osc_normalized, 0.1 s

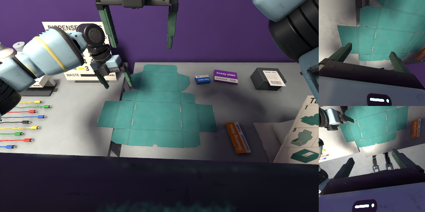R 429 51 427, 0 0 -100, 0 -100 0, 110. L 556 200 151, -16 -23 -96, -7 -97 25, 110. Base. Head 2 56. Camera 148 2 590, 56 2 -83, 4 -100 0

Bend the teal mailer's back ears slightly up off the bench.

[0.000, 0.000, 0.000, 0.000, 0.000, 0.000, -1.00, 0.051, -0.028, 0.007, 0.069, -0.040, 0.032, -1.00, 0.000, 0.000, 0.000, 0.000, 0.000]
